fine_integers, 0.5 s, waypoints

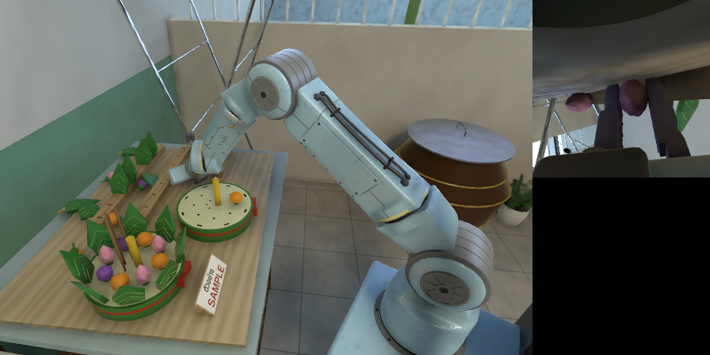R 757 -60 27, 71 -23 -67, 30 95 -1, 20. Base. Camera 121 448 547, 47 -68 -56, -82 -57 1
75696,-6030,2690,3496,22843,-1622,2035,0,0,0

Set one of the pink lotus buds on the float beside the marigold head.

74574,-5949,6007,4018,24088,-1137,1631,0,-1,-3
